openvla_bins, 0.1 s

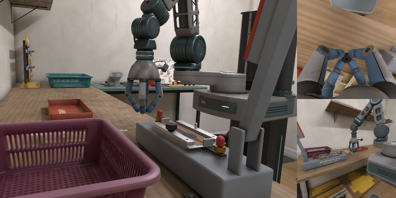R -17 29 836, -3 99 15, -8 15 -99, 19, tips 0 -19 156, 19 0 157, 0 19 157, -19 0 156. Camera 230, 3 -99 -15

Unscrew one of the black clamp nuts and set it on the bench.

128 138 130 128 139 131 7 128 128 128 128 128 128 128 128 128 128 128 128
